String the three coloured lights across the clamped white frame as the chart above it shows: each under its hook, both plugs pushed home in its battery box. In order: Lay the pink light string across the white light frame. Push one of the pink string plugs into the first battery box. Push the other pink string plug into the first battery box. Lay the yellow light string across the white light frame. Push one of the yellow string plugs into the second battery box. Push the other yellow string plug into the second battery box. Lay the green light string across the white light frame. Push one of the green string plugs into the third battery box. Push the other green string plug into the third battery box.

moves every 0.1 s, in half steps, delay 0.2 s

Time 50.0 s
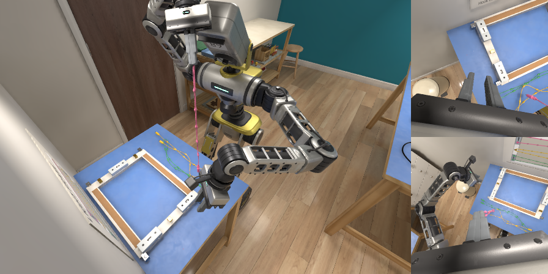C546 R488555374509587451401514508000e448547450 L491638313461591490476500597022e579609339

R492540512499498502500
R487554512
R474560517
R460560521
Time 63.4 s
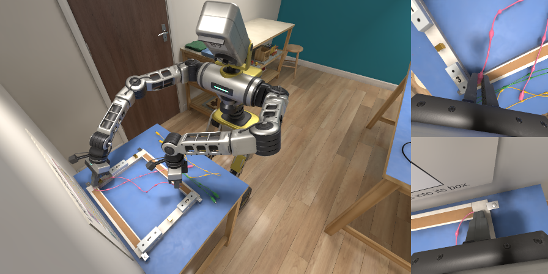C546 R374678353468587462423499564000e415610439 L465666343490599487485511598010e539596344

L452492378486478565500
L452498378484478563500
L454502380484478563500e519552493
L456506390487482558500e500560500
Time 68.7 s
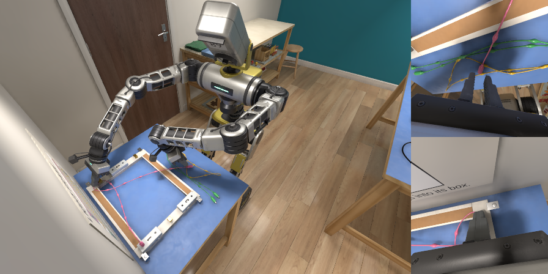C546 R374678353467587462423499564000e415610438 L472673381539591512470500595019e519607355

hold
L502502501
L509514502500500503500
L517528505
L519536503500500503500
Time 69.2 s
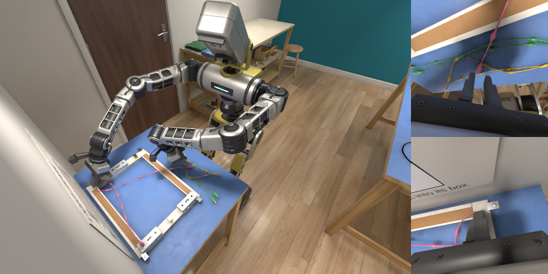C546 R374678353468587462423499564000e415610438 L472673381540591512471500596019e518608355

L514536505
L510532504
L506524502499500502500
L503514500
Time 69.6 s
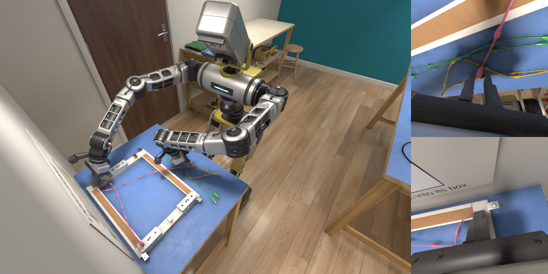C546 R374678353468587462423499564000e415610438 L475680382538592512471500596019e520611353

L500506500500500500481
L500500500
hold
hold
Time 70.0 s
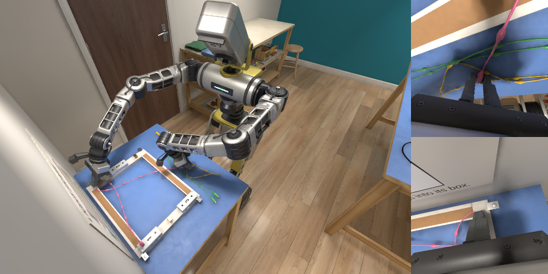C546 R374678353468587462423499564000e415610438 L476683382538592512471500596010e521612353

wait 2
L500498500
L500482500
L500464497499500502500
L496448483496498507500
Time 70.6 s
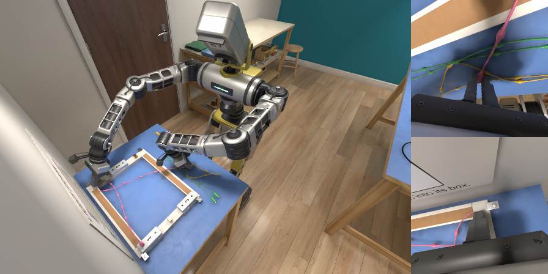C546 R374678353468587462423499564000e415610438 L476683382538592512471500596010e521612353

L488440463493498517500
L480450429487496533500
L472464401479494548500
L467476386475492555500
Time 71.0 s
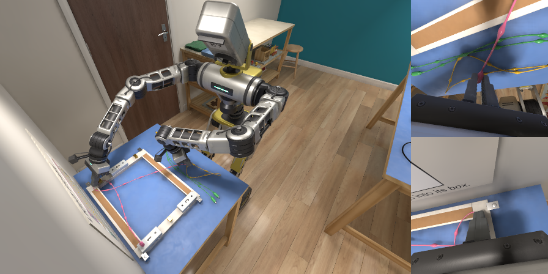C546 R374678353468587462423499564000e415610438 L475673378532594509470501595010e524606350

L465480382476492558500
L467482380476492558500
L467484380474492560500e584502477
L467490380474490560500
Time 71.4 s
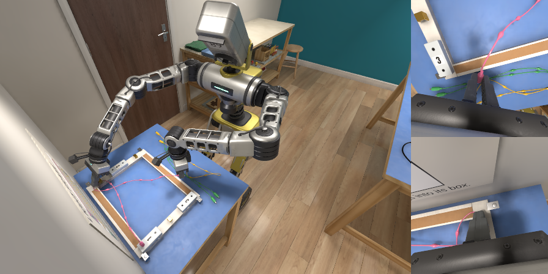C546 R374678353468587462423499564000e415610438 L468667355493600494464503593010e541600342

L468492379474490560500
L469498377474492560500
L469500380474492560500
L469506393476492551500
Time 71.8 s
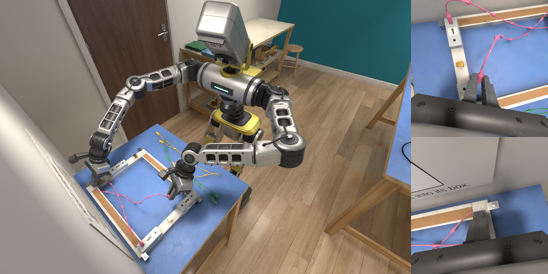C546 R374678353468587462423499564000e415610438 L461664329453584474456503590010e557604338

L470512413480494541500
L475516444489496525500
L481516473496498510500
L487510491
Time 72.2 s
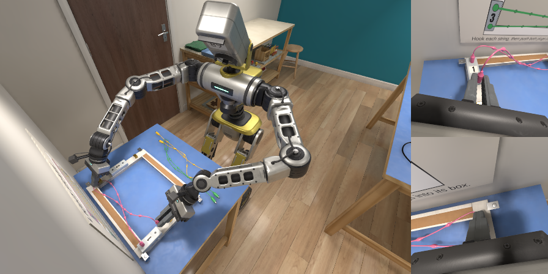C546 R374678353468587462423499564000e415610438 L454664306428556459451501587010e564617338

hold
L500502500
hold
L502504501499500502500
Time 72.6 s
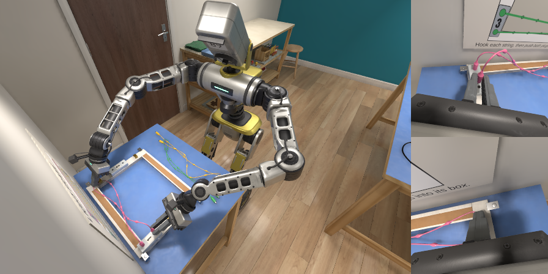C546 R374678353467587462423499564000e415610438 L452666303426552458450500587010e561620339

L498514506498500506500
L496524510495500509500e505536507
L498528509e502532507
L499528504497500503500e498526506
L499530502
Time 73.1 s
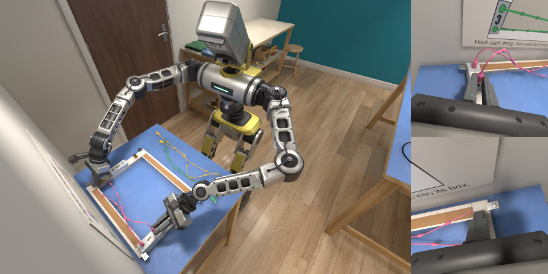C546 R374678353468587462423499564000e415610438 L451669304424549457450500587010e562624339

L502536501
L502542501
L502546501
L502540501
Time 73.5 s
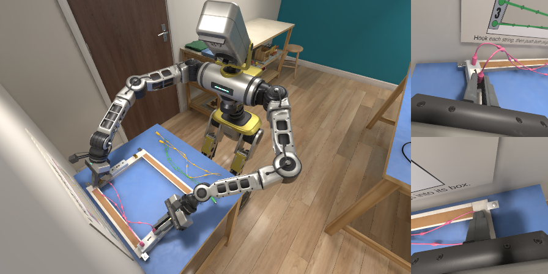C546 R374678353467587462423499564000e415610438 L451672305422545456451501587010e562629341

L502538501
L502522501e497502500
L502508501
L502504501
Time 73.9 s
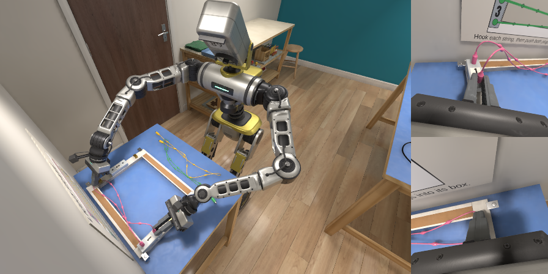C546 R374678353467587462423499564000e415610438 L451673305422543455451500587010e563631341

hold
hold
R500500500500500500513 L502504501501500498512
hold
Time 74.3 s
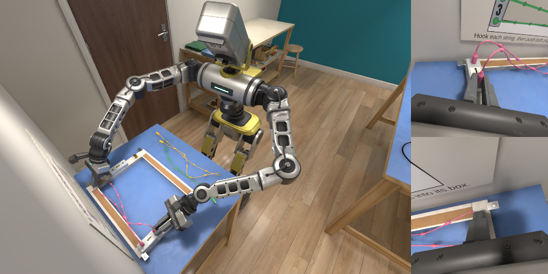C546 R374678353468587462423499564000e415610439 L451673305423546456451500587010e562631341

hold
hold
R500500500 L500500503
R502492501 L508494507
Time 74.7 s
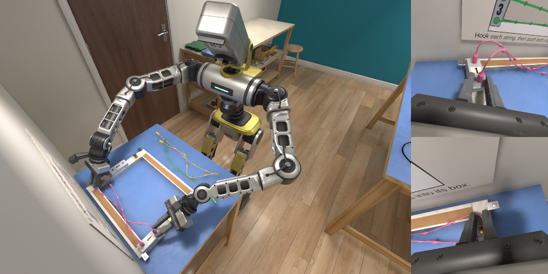C546 R374678353468587462423499564013e415610439 L451673304423547456450500587022e563630341

R503484505 L519486514501498498500
R506470511 L539476526505494497500
R510460519500498500500 L552472543509492492500
R512450532500492500500 L564474561518486486500e546470495
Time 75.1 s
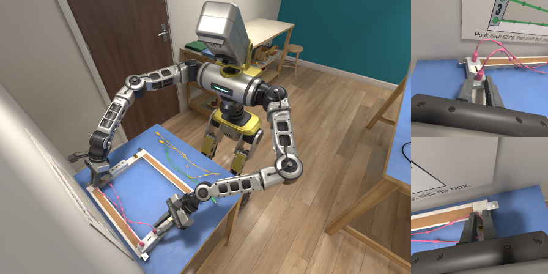C546 R374676353468587462423499564013e414608439 L453672306424547456450500587022e565630341

R511448545501486498503 L570480575523478480500e537464495
R511448560504480498500 L576486583527474476500
R512450569505476497500 L578492587530474475500
R512450574505472497500 L578496590530474475500
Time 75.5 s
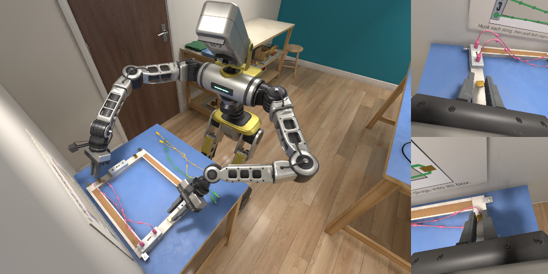C546 R377666359470587461420499560016e410601449 L466667318433559454441495580022e574624340

R512452577505470497504 L578500590530472475500e503480497
R510452580505470497500 L578504590531472474500
R510452580504470495500 L580510591531472474500
R511450579504470495500 L581514592531472474500
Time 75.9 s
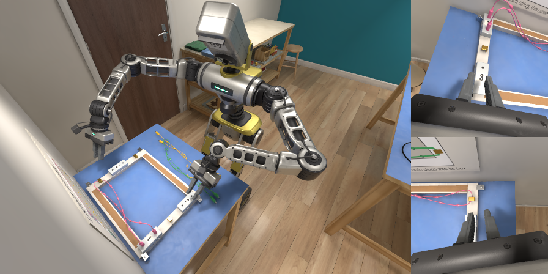C546 R379656375479589459410498543020e405595468 L483666337454578458425491566022e578620339

R511452579505472497500 L581516592529472473500
R512456571504474498500e506494563 L574518589528474474500e486504498
R510464562504476498503 L566518582525476477500e489504498
R506474545504482498500 L551514560520482483500
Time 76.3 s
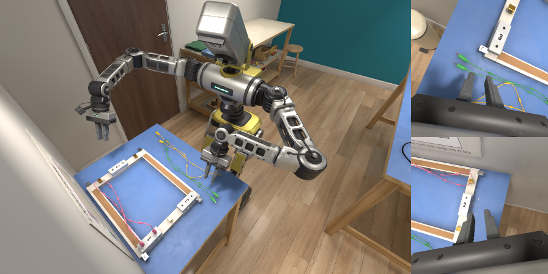C546 R382645392489590458403499523020e404595486 L501668356478593470412494547022e577620339

R503482530503490497500 L534512540515488489500
R501492514 L517506520508494494500
R499498504501498498500
hold
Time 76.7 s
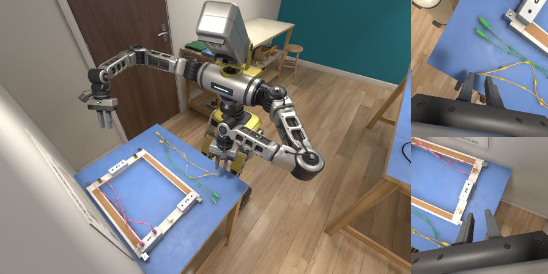C546 R383639403496591459401500510023e406594494 L512671370492598482406499535022e576621339

R501500498
hold
hold
L499506502487492502500
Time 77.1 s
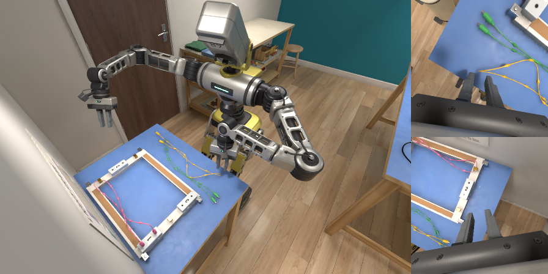C546 R383638403497591459400501509023e406594494 L513671371494598483406500534022e575622339

L498512506475484505500
L496514510462476507500e422500495
L498514509454472507500e389482499
L498516509452470509500e370480511
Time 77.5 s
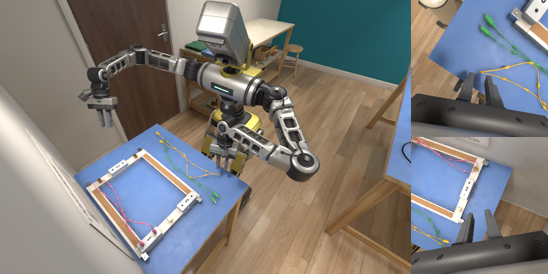C546 R383638403497591459400501509023e406594494 L512673371493596474404501528022e571623339

L498518509455472509500e368482523
L500520503468480506500e402482523
L500526497483488504500e446486516
L501524490e485490505
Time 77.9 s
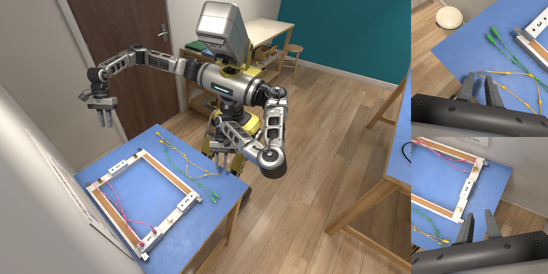C546 R383638403497591459400500509023e406594494 L512676373497581442400501507022e546620341

L500516484
L500510484
L499508489
L501504493
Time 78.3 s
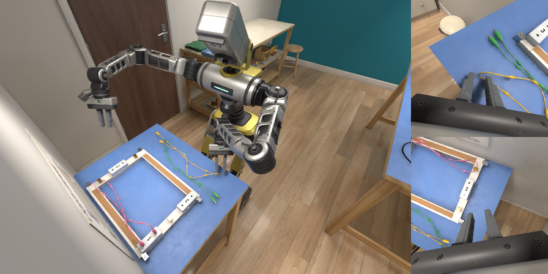C546 R383638403497591459400501509023e406594494 L512681371499577436400500502022e540617343

L500500497500500500478
L500500500
hold
hold
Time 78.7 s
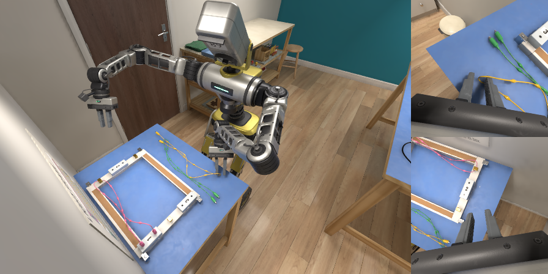C546 R383638403497591459400501509023e406594494 L512682369499577436400500502017e541617342

hold
hold
L498492499501502498500
L495480496504506498500
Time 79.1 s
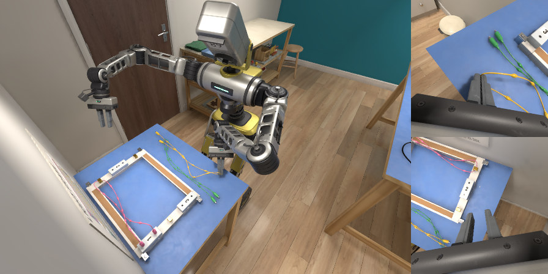C546 R383638403497591459400501509023e406594494 L512682369498577436400500502001e541617342

L489460491507510498500
Re500500500 L482442487510514498500e535438488
L475420486515518498500e545404491
L467404487518522497500e556396496
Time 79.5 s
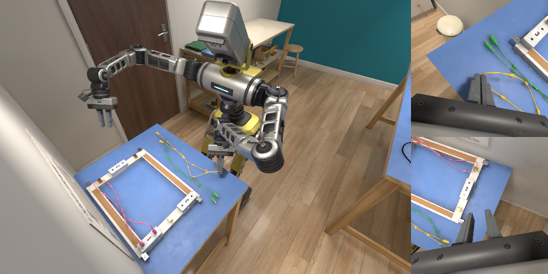C546 R383638403497591459400501509023e406594494 L510675368496579439400501507001e544613341

L461392487520524496500e562414502
L458388487520526496500e563434504
L457386494520526502500e553448509
L454386505519524506500
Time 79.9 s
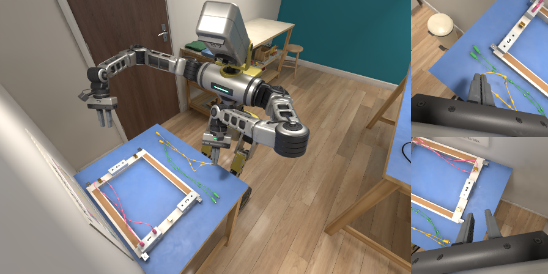C546 R383638403497591459400501509023e406594494 L503654365489587452403501524001e555593340

L450388517518524513500
L447390528517522517500
L446390535517520523500
L442392539517520523500
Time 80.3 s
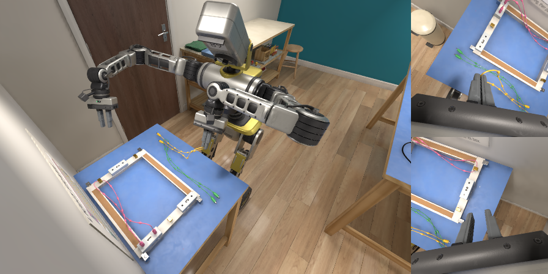C546 R383638403497591459400501509023e406594494 L493630367476591467409491541001e564584342

L435400547517520523500
L429406557519520524500e466474515
L423414563520522526500e458478514
L419420568520522526500e450484515
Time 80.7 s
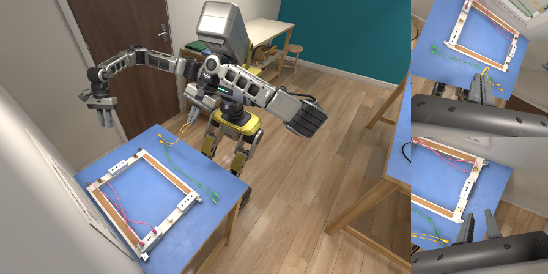C546 R383638403497591459400501509023e406594494 L479607377457589484420470551001e561578344

L417428574519522527500
L415436579519522527500
L411444584520522526500
L409454585520522526500
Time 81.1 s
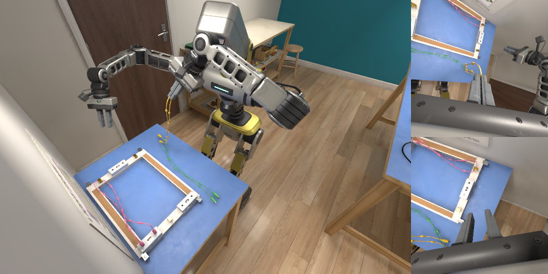C546 R383638403497591459400500509023e406594494 L462590392440580505437448557001e550574348

L411460587519522527500
L416460584517520526500
L427458574516516522500
L438456562512514516500
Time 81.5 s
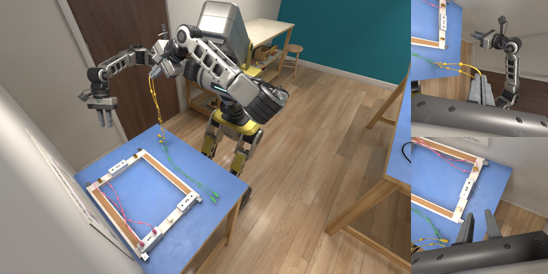C546 R383638403497591459400500509023e406594494 L443580411429565527457430557001e534574354

L451450547508510512500
L464446535506506508500
L477438523
L488434511502502504500
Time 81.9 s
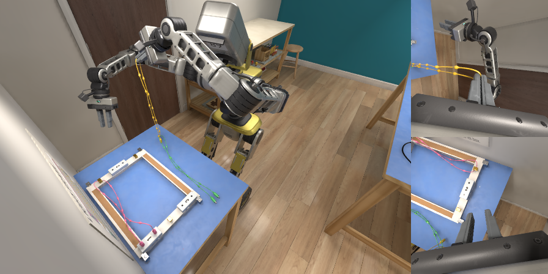C546 R383638403497591459400501509023e406594494 L431569423426555538470422555001e522574362

L497434503
L500438500
L502452501
L500470500
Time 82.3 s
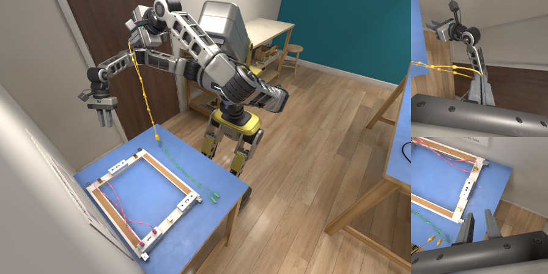C546 R383638403497591459400501509023e406594494 L429556426426553540472421554001e519569370

L498484499
hold
hold
hold
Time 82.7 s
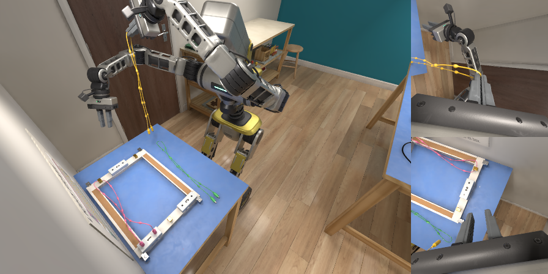C546 R383638403497591459400501509023e406594494 L429550426426553540472421554001e519565375

hold
hold
hold
hold
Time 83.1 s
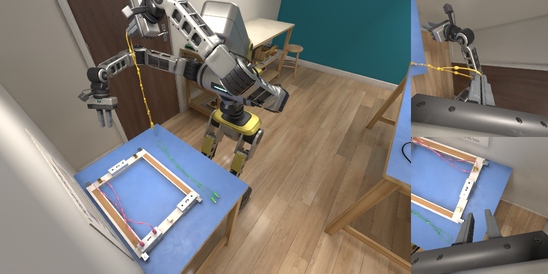C546 R383638403497591459400501509023e406594494 L429550426425553540473421554001e519565375

hold
hold
hold
hold
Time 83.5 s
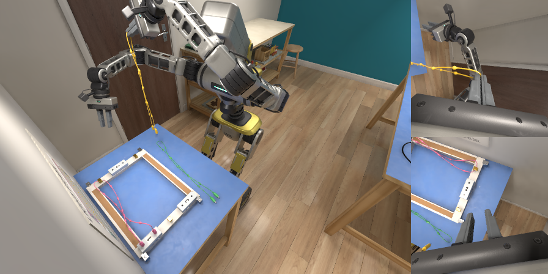C546 R383638403497591459400501509023e406594494 L429550426425553540473421554001e519565375

hold
hold
hold
hold
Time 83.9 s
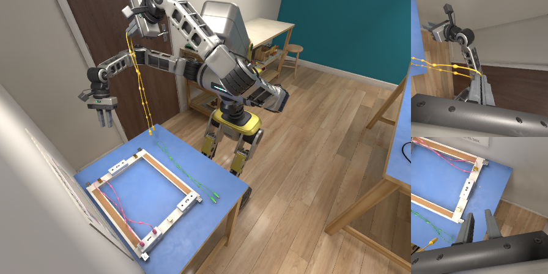C546 R383638403497591459400501509023e406594494 L429550426425553540473421554001e519565375

hold
hold
hold
hold
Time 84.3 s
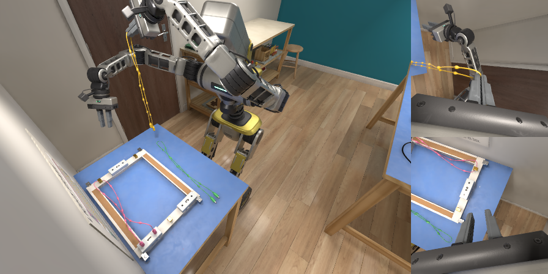C546 R383638403497591459400501509023e406594494 L429550426425553540473421554001e519565375

hold
hold
hold
hold
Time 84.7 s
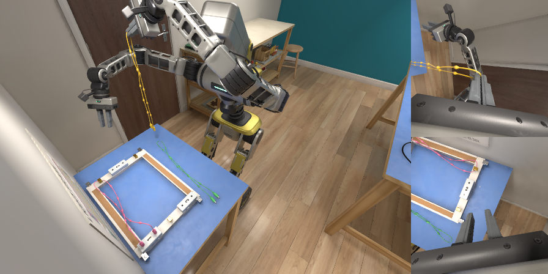C546 R383638403497591459400501509023e406594494 L429550426425553540473421554001e519565375

hold
hold
hold
hold
